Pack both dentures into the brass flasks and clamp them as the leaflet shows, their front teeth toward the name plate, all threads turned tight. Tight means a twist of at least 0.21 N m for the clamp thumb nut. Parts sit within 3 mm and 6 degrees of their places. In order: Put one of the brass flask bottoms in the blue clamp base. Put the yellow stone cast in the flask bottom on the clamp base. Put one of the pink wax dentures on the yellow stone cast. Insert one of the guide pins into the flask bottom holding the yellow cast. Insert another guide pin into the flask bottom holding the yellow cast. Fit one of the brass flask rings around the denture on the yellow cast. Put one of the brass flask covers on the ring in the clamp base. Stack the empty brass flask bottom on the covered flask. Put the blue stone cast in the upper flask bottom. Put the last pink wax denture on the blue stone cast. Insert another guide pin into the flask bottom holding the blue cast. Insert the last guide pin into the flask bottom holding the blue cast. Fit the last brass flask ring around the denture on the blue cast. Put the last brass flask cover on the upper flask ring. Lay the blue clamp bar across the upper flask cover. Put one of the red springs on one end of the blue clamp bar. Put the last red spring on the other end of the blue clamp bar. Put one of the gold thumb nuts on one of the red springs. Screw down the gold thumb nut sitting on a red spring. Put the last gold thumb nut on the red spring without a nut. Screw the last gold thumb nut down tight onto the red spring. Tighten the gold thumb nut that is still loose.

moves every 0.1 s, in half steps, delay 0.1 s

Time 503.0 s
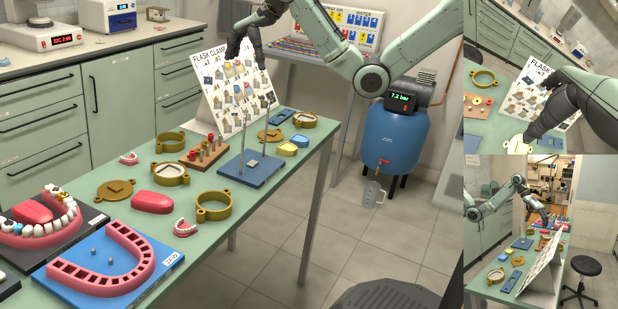C528 R515592574500600500428500569115t519487648i527625649m505626650r484626645e604588536

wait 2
Ri501500500m501500500r500488501
Ri502500500m502500500r500451492
Ri503500500m502500500r502431465
Rm502500500r503443438
Rr504475447
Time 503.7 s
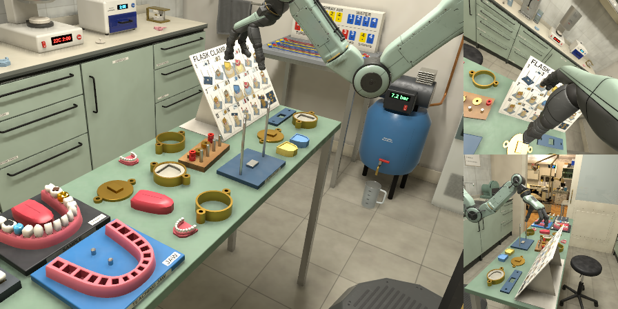C528 R515592574500600500428500569115t519487648i530625649m507626650r484561622e604588536

hold
Rr500500492
Ri500499501
R507504505500502500500t500501500i500497501
R518512511500506500500t500506502i500495502m500497501r500500499
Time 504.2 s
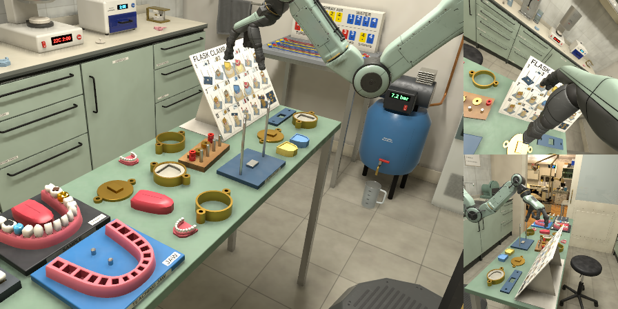C528 R515592574500600500428500569115t519487647i530625649m508626650r487548580e604588536

R526518514501510499500t500501500i501500500m500498500
R530520516501510499500t500501500i500502499m500498499
R532520517501510499500m500499499
R532520517501512499500
R530520516501512499500
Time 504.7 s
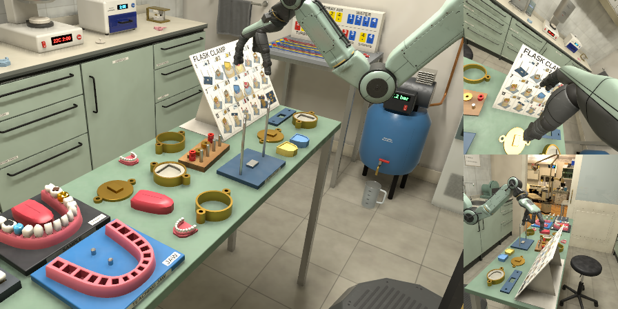C528 R523597579501600501435500576114t520490648i530622650m508623649r487548579e609592536

R529520517500510497500
R529520517500510497500
R530520519501510499500
R532520517501510499500
R530518516501512499500
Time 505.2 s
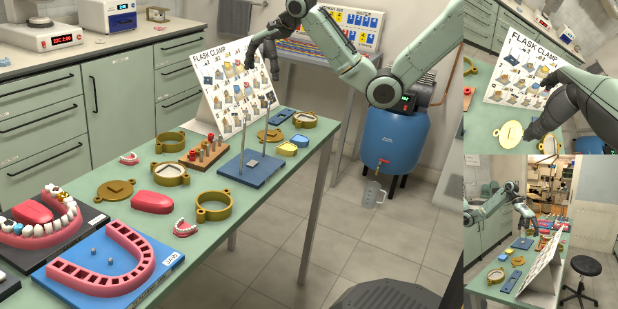C528 R531602584502600502443500582114t520490648i530623650m508623649r487548579e615596535

R530520516501512499500
R529520517501510499500
R530520519500510497500
R532520517500510497500
R530520516501510499500
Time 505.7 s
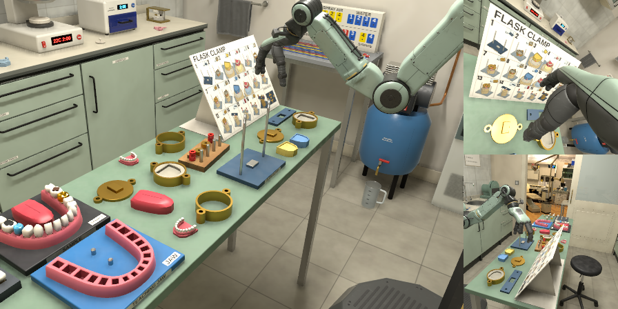C528 R540608588504600502452500588114t520490648i530623650m508623649r487548579e621599535

R530520516501512499500
R530520519500512497500
R529520517499510499500
R533524519501512499500
R543528524501514499500
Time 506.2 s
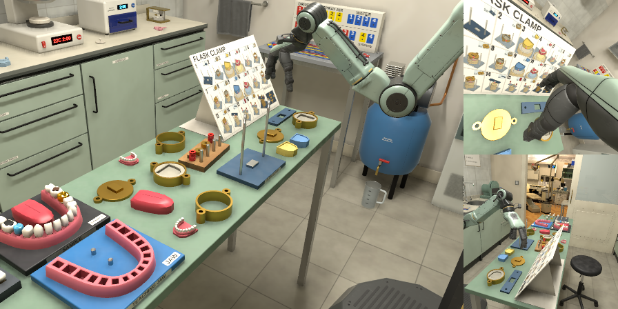C528 R548614593505600502461500592114t520490648i530623650m508623649r487548579e626601535

R555536531500520497500
R567548539502524496500
R574560544502526496500
R576566542502526496500
R566572538502524496500
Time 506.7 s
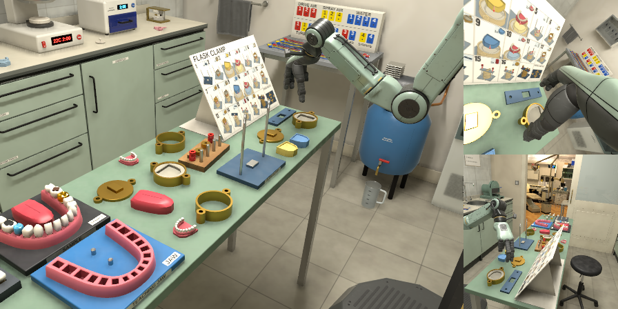C528 R566627603508600501482501598114t520490648i530623650m508623649r487548579e636605533

R558578532502522496500
R543566524500516497500
R526548514501508499500
R512528508501504499500
hold
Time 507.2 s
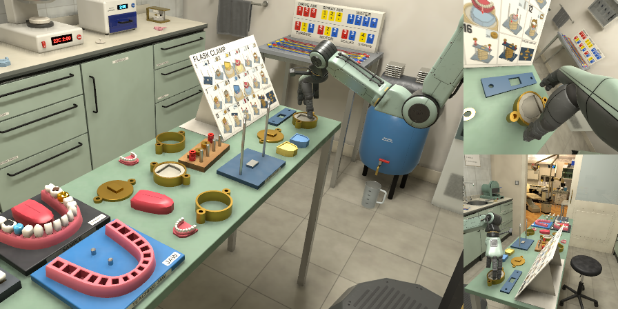C528 R578644610510599500496501600114t520490648i530623650m508623649r487548579e645608531

R500500500
hold
R500500500
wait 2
R499510501
R499522501501500501500
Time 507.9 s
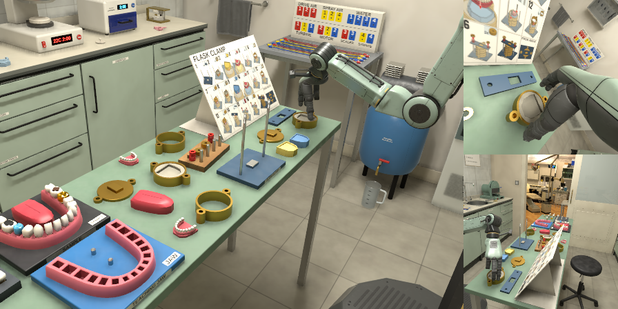C528 R578644610511599500497500600114t520490648i530623650m508623649r487548579e645608531

R500530500
R500532500
R500526500
R500518500
hold
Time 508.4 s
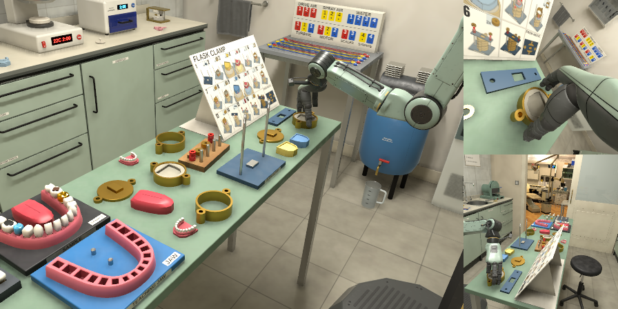C528 R578651610510599501497500600114t520490648i530623650m508623649r487548579e646608530

hold
hold
Rt500506500i500496500m500496500
Rt500507500i500494500m500494500
Rt500507500i500495500m500494500
Rt500507500i500495500m500494500
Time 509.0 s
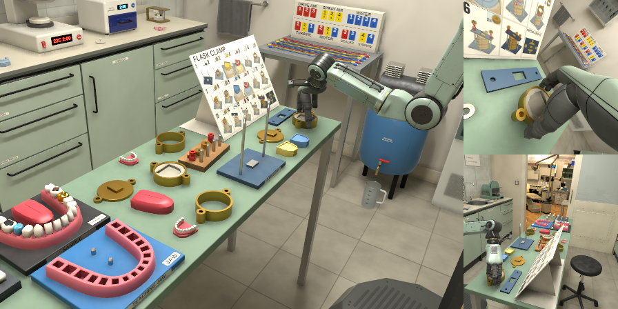C528 R578652610510599501497500600104t520495648i530618650m508619649r487548579e646608530

Rt500508500i500495500m500494500
Rt500508500i500495500m500494500
Rt500502500i501495500m500494500
Rt500503500i500499500m500499500
Rt500515501i500494501m500494500r500500499
Rt501529499i499488501m500488500r500500496
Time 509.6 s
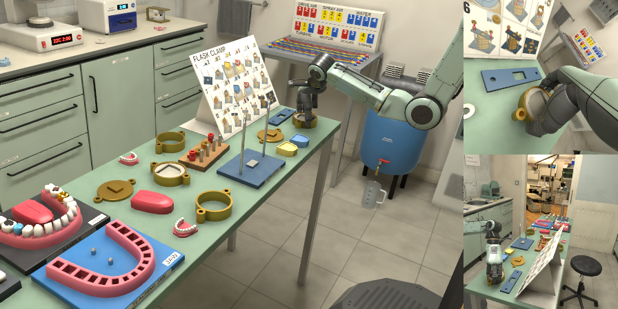C528 R578653610510599501497500600090t520502648i531611650m508611649r487548579e647608530

Rt502538497i499483501m500483499
Rr500500496
Rt502537496i499482500m500482498r500500497
Rr500500497
Rr500501497
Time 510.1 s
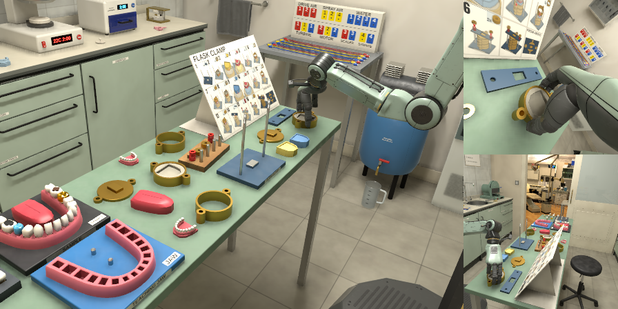C528 R578652610510599501497500600086t520505649i531611650m508611650r487548574e647608530

hold
Rr500501497
R500492500
R500476500r500501497
R500448500
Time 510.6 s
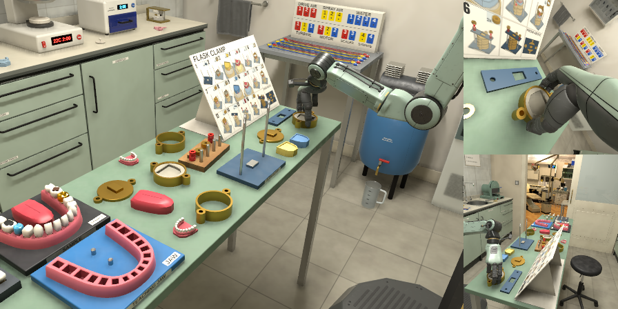C528 R578652610510599500497500600086t520506649i531611650m508611650r487550569e646608530

R500420497
R494404487500494500500r499501499
R480404469500484500500
R469418450500474500500
R461436436499468499500
